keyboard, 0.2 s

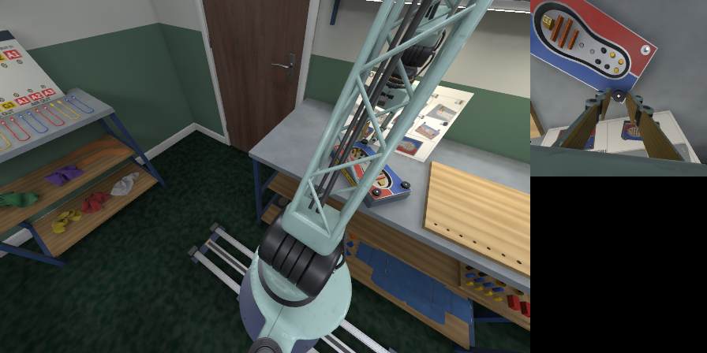R 457 509 638, 0 100 0, -60 0 80, 38. Base. Camera 595, 0 77 63, 100 0 0

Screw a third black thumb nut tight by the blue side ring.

-
